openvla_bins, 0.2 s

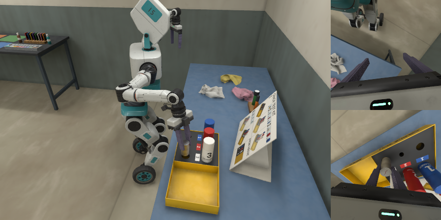R 99 172 1100, 20 90 39, 72 -41 56, 39. L 90 -564 1923, 2 82 57, -42 -51 75, 128. Base. Camera 888, -1 -82 -57

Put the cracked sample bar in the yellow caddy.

129 133 125 128 128 128 59 128 128 128 128 128 128 255 128 128 128
